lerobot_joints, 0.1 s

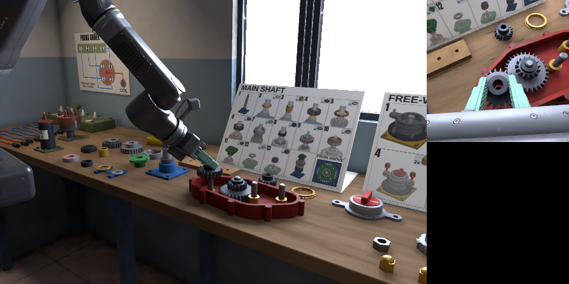R joints 49 52 88 94 24 61, 516 -385 91, 70 -20 -68, -27 -96 0, 32. Torso joints 459. Base. Camera -81 -975 372, 70 67 -26, 69 -72 0
{"j1.pos": 49.2, "j2.pos": 52.0, "j3.pos": 88.0, "j4.pos": 94.2, "j5.pos": 23.6, "j6.pos": 61.1, "grip.pos": 29, "t1.pos": 459.3, "forward.pos": 0.0, "left.pos": 0.0, "turn_left.pos": 0.0}

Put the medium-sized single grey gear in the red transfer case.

{"j1.pos": 49.2, "j2.pos": 52.8, "j3.pos": 87.7, "j4.pos": 95.6, "j5.pos": 23.8, "j6.pos": 59.6, "grip.pos": 9, "t1.pos": 459.5, "forward.pos": 0.0, "left.pos": 0.0, "turn_left.pos": 0.0}
